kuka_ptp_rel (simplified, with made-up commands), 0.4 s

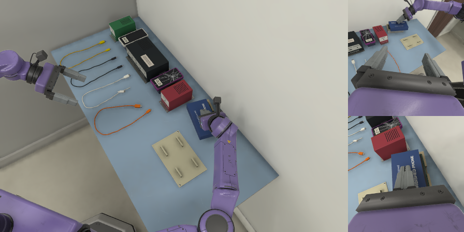R joints 89 62 83 75 112 44 -53, 691 -341 113, 61 48 -63, 61 -79 0, 2. L joints 164 31 19 111 46 -49 102, 500 76 320, 22 -84 -50, -96 -26 1, 94. Torso joints 681. Base. Camera 108 -416 1023, 49 18 -85, 34 -94 0

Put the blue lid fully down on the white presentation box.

R: PTP_REL {A1 -2.61, A2 -7.11, A3 2.06, A4 -12.41, A5 3.76, A6 3.26, A7 -7.81}
R: GRIP(0.0)
L: PTP_REL {A1 0.05, A2 -0.01, A3 0.01, A4 0.05, A5 0.00, A6 0.04, A7 0.00}
